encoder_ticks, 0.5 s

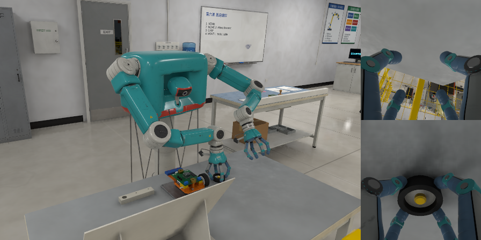R joints 42 5 -70 81 32 -84 22, 360 21 867, 16 3 -99, 57 82 11, 52, tips 0 -33 123, 32 0 123, 0 32 123, -33 0 123. L joints 45 50 -74 114 20 -63 51, 467 185 966, 60 -14 -79, -62 54 -57, 70, tips 0 42 123, 42 0 123, 0 -42 123, -42 0 123. Torso joints 624. Base. Camera 1021 -916 1498, -67 68 -30, 71 71 2
2520,2110,1253,2967,2407,1092,2301,52,0,-33,123,32,0,123,0,32,123,-33,0,123,2562,2614,1206,3342,2271,1330,2626,70,0,42,123,42,0,123,0,-42,123,-42,0,123,624,0,0,2048

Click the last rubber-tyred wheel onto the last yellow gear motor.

2524,2142,1288,3059,2422,1035,2330,37,0,-20,118,8,0,114,0,9,114,-9,0,114,2562,2614,1206,3342,2271,1329,2626,70,0,42,123,42,0,123,0,-42,123,-42,0,123,624,0,0,2048
